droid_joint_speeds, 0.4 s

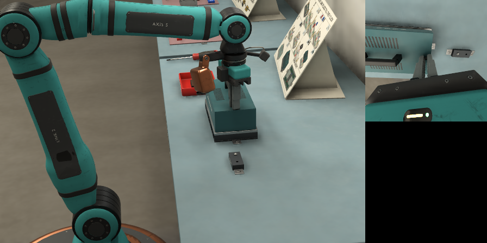R joints 18 -17 116 0 82 166, 457 -134 110, -1 -1 -100, -7 -100 1, 7. Base. Camera -268 -1447 782, 36 83 -43, 91 -42 -5

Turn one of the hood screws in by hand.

[0.01, 0.00, 0.00, 0.01, 0.01, -0.02, 0.80, 0.000, 0.000, 0.000]
